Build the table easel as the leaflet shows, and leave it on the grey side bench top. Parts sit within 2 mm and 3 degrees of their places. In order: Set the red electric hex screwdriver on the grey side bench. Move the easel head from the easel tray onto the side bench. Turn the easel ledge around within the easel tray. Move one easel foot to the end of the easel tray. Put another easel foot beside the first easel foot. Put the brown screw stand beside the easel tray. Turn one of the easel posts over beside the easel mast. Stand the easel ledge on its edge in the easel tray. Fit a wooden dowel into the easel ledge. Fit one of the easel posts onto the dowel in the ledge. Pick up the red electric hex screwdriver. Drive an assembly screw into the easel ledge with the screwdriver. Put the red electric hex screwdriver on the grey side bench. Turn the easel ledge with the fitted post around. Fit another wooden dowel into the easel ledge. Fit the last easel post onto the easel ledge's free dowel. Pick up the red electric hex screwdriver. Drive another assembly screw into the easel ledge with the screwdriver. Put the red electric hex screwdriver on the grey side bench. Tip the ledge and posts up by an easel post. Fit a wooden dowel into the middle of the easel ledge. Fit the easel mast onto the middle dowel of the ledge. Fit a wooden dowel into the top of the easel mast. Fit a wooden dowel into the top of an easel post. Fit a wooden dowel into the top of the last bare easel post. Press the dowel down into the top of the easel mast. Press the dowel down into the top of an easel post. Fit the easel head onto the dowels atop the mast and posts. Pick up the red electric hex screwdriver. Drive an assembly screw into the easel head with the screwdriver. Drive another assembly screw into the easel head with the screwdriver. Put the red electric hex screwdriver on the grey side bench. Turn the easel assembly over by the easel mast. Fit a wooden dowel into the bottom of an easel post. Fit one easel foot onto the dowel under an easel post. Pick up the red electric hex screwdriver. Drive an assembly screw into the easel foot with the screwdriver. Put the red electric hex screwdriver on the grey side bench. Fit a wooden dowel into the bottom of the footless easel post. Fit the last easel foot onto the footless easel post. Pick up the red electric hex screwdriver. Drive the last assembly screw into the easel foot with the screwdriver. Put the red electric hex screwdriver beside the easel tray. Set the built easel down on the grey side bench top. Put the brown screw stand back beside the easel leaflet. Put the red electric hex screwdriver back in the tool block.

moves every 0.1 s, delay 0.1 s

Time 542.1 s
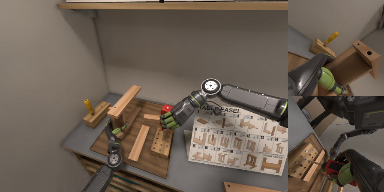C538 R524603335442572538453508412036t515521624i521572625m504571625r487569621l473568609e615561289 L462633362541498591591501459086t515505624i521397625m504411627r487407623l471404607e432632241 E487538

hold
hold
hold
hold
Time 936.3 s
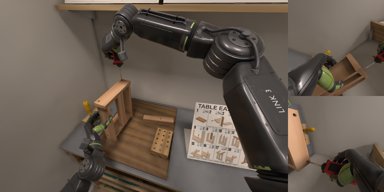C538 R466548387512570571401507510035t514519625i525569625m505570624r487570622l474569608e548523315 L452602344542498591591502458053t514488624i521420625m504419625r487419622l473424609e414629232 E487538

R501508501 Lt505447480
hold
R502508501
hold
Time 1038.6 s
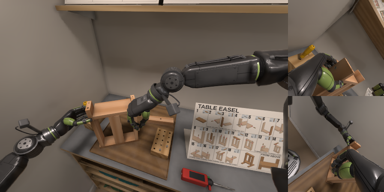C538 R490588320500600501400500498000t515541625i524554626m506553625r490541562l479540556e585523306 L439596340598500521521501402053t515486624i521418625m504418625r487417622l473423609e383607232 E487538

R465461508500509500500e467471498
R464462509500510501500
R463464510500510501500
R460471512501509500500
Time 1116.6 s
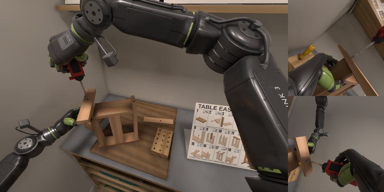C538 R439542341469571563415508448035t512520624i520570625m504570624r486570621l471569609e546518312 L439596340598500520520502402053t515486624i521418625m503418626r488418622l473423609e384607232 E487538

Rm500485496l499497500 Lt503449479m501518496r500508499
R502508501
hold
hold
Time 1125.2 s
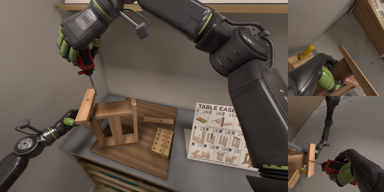C538 R458532334459578546435510425035t517522624i521573626m503572626r487570622l473568609e557522314 L439596339598500520520502402053t515486624i521418625m504418625r488417622l473423609e384607231 E487538

R549497479494497493500t496540483i500477494r501493498e532500496
R549502479494496492500e531502495
R548507480494496491500i499478494e529505496
R546513482493495490500e526508497
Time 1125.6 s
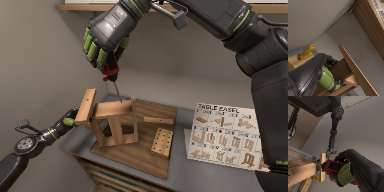C538 R478534326466586538440511421036t516521624i522572626m504572626r487571622l473569609e571522312 L439596340598500520520502402053t515486624i521418625m504418625r488417622l473423609e384607231 E487538

R544520483492495489500e524510497
R541528484491495487500e520513498
R538531485491494487500e517513499
R536533485490494487500
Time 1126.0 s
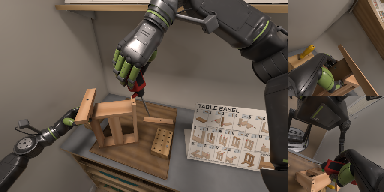C538 R497545319479595525449511415036t516522624i522572626m503572626r487571622l473569609e581527310 L439596340598500520520502402053t515486624i521418625m504418625r488417622l473423609e384607232 E487538

R536533485490494487500
R536533485491494487500
R536534486492494487500
R536534486491494487500e515516497
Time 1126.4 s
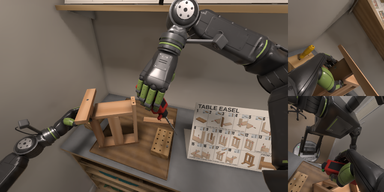C538 R513561312496599511459508409036t516522624i522572626m503572626r487571622l473569609e588535310 L439596340598500520520502402053t515486624i521418625m504418625r488417622l473423609e384607231 E487538

R535534486491494487500e514514496
R533536487491494487500e512516497
R531538487492495487500e510518498
R529540488492495487500e508519499
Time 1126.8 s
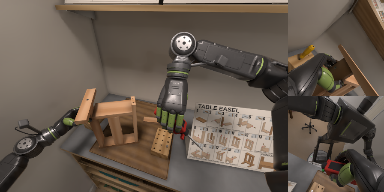C538 R528577306515599498468503405036t515521624i521572626m503572626r487571622l473569609e594542308 L439596340598500520520502402053t515486624i521418625m504418625r488417622l473423609e384607232 E487538

R528541489492494488500e505519500
R526543490492494488500e503520501
R524544490492495488500e500520502
R523545491492495488500e500521502
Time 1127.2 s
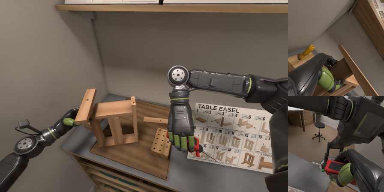C538 R540597302534593488476496403036t515521624i521572626m503572626r487571622l472569609e596552308 L439596340598500520520502402053t515486624i521418625m504418625r488417622l473423609e384607231 E487538

R523545491492495488500e497521504
R523545491492494488500e496521503
R522545491493494489500e492515505
R522545491493494489500e489515506
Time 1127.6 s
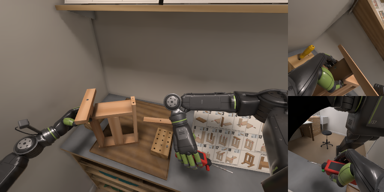C538 R550617298551583480482488402036t515521624i521572626m503572626r487571622l472570609e594560309 L438596340598500520520502402053t515486624i521418625m504418625r488417622l473423609e384607232 E487538

R522544492493495489500e488522505
R519542492494496491500e488524504
R514539494496497493500t498541484m501488496l500497499
R508534496498498496500
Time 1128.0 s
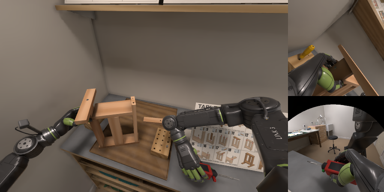C538 R559636295564573476486480403036t514521624i521572626m503572626r487571622l472570609e588570311 L438596340598500520520502402053t515486624i521418625m504418625r488417622l473423609e384607231 E487538

R504529498499499499500
R501523499500499500500t500542484i499481495
R501517499
R500510499
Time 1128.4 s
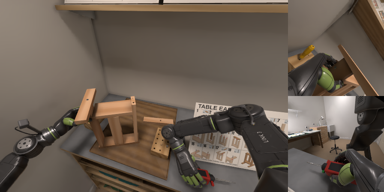C538 R560647295566571476487479403036t513520624i521571626m504571626r487571622l472570609e585577311 L439596340598500520520502402053t515486624i521418625m504418625r488417622l473423609e384607231 E487538

R500505499t502542483r501493498
R500501499
hold
hold
hold
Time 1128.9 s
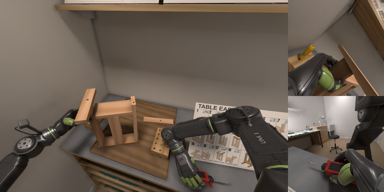C538 R560649295566572476487480403036t513520624i521571626m504571626r487571622l472570609e585578311 L439596340598500520520502402053t515486624i521418625m504418625r488417622l473423609e384607232 E487538

R500499500
R499499500
Rt503542484l501496500
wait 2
R500499499501500500500
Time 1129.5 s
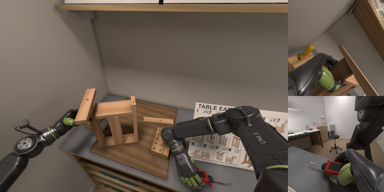C538 R560649295566572476487480403036t513520624i521571626m504571626r487571622l472570609e584578312 L439596340598500520520502402053t515486624i521418625m504418625r488417622l473423609e384607232 E487538

R500500499504501500500
R500501499505501499500t503542483
R500502499506501499500
R500502498505501499500
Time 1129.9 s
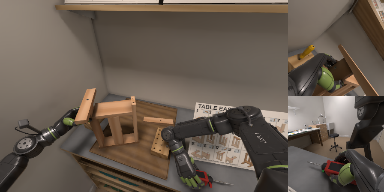C538 R559650295566572479486485402036t514520624i521571626m504571626r487571622l472570609e585578311 L439596340598500520520502402053t515486624i521418625m504418625r488417622l473423609e384607232 E487538

R501501499503501499500
R501502499e497498502
R501502499
R500501500
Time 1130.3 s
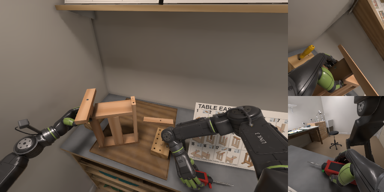C538 R560652295567572482485489402036t514520624i521571626m504571626r487571622l472570609e584577312 L439596340598500520520502402053t515486624i521418625m504418625r488417622l473423609e384607232 E487538

R500502499t504542483m501488495
R500503499
R500498499 L501499499500500500500
hold
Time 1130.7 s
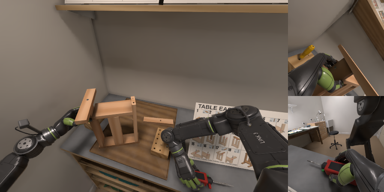C538 R560653295567572482485489402035t516521624i521572626m504571625r487570622l472569609e584578312 L439596340598500520520502402053t515486624i521418625m504418625r488417622l473423609e384608232 E487538

hold
hold
hold
hold
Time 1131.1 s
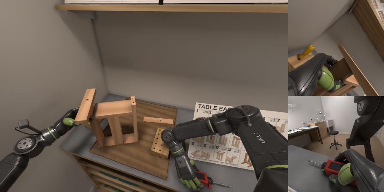C538 R560652295567572482485489402036t516521624i521572626m504571625r487570621l472569609e584577312 L439596340598500520520502402053t516486624i521418625m504418625r488418622l473423609e384608232 E487538

R501498500
Rt501543482i499478493m501487495l501497500
Rt505556469i499469489m501483493r500491498l501496500
R500500499t504553473i499471490m501484494r500492498
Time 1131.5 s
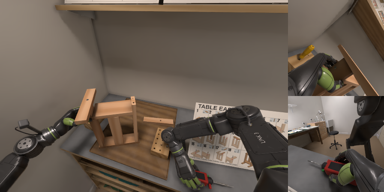C538 R560652295567572481485489402035t516521624i521572626m504571625r487570621l472569609e584577312 L439596340598500520520502402053t516486624i521418625m504418625r488418622l473423609e384608232 E487538

Rt500527492i499487497m500493498r500496499l500498500
Rt500499500i499501500m500501500r501501500l500501500
Rt500497500i500503500m500503500r501503500l500503500
Rt500496500i500504500m500505500r501505500l500505500
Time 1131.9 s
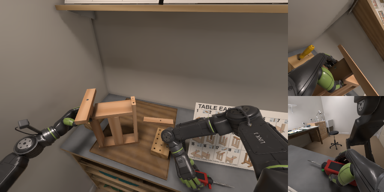C538 R560652295567572482485489402039t516519624i521573626m504572626r487571622l472569610e584578312 L439596340598500520520502402053t516486624i521418625m504418625r488418622l473423609e384608232 E487538

Rt499489499i500511499m500513499r500512500l500516500
Rt499490500i500512499m500510500r500511500l501512500
Rt499495500i500506500m500505500l501509499
Ri501500500
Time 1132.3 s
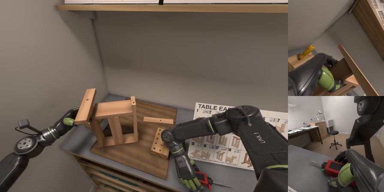C538 R560652295567572482485489402060t516509624i521585625m504584625r488583622l472583610e584578312 L439596340598500520520502402053t516486624i521418625m504418625r488418622l473423609e384608232 E487538

Ri500498500
Rl500501500
Ri500499500
hold
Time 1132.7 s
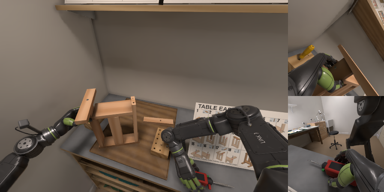C538 R560652295567572482485489402059t515510624i521584625m504584625r488584622l473586609e584578312 L439596340598500520520502402053t516486624i521418625m504418625r488418622l473423609e384608232 E487538

hold
R501494499t500501500
R501486499
R500480499
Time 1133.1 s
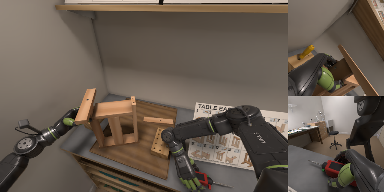C538 R560651295567572482485489402058t515510624i521583625m504584625r488584622l473586609e586576312 L439596340598500520520502402053t516486624i521418625m504418625r488418622l473423609e384608232 E487538

R500478499
R500480499 Lr500508499
R501484499
R501489499
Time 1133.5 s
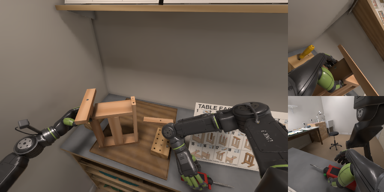C538 R560642295567572482485489402058t515510624i521583625m504584625r488584622l473586609e588572311 L439596340598500520520502402053t516486624i521418625m504418625r488418622l473423609e384608232 E487538

R500493499
hold
hold
hold
